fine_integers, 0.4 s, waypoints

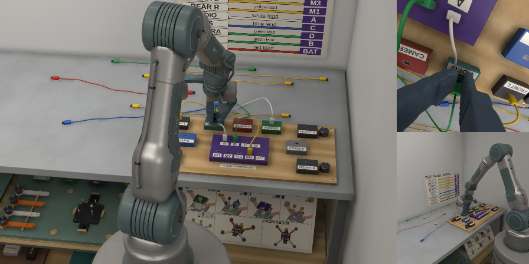R 468 -255 825, 24 0 -97, 25 97 6, 10. Base. Camera -881 94 1964, 74 -17 -65, -24 -97 -3
46834,-25473,82531,3692,28739,383,1033,0,0,0

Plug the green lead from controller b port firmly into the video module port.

46849,-25390,82012,3691,28739,386,0,9,2,1
